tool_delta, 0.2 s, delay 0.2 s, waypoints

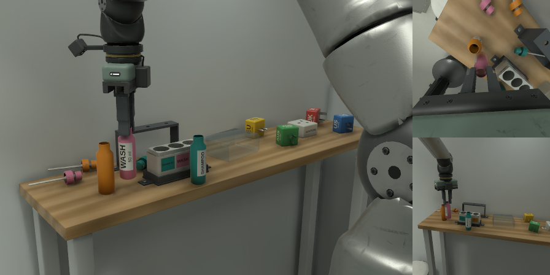R -147 213 801, 0 100 0, 10 0 100, 20. Camera 343, 0 28 96, 100 -1 0

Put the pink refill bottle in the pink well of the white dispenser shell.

R460551445501500484496
